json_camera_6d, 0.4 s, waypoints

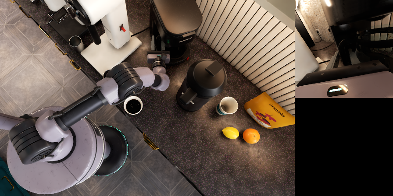R 54 -315 1091, -2 -91 42, 100 -1 2, 36. Camera 1083, 0 -25 -97
{"arm": {"position": [0.054, -0.315, 1.091], "rotation": [0.013, -0.417, -0.909, 1.000, -0.009, 0.018], "gripper": 0.036}}

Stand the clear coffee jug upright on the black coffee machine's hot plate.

{"arm": {"position": [0.033, -0.226, 1.068], "rotation": [0.036, -0.435, -0.900, 0.999, -0.005, 0.042], "gripper": 0.036}}
